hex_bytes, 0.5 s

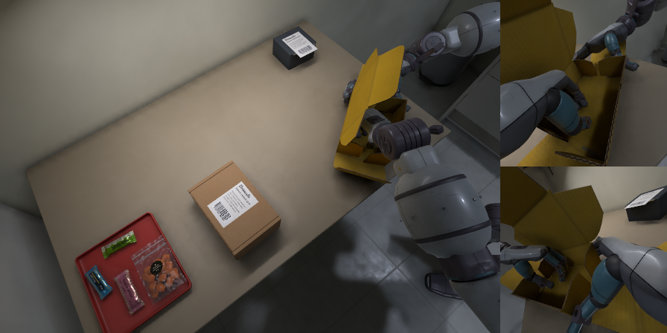R 380 742 592, -25 49 -84, -96 -2 28, 119, tips 19 -39 133, 29 156 134, 6 148 142. L 335 754 474, 15 98 9, 34 3 -94, 24, tips 22 -37 152, 30 -81 153, 6 -82 152. Base. Camera 776, -4 89 45, 100 4 0

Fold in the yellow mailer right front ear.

80C7E87DB8097F081000080081481A7FD7E781D8007F680C800800800800800800CD5800800800800800800800800800800800800
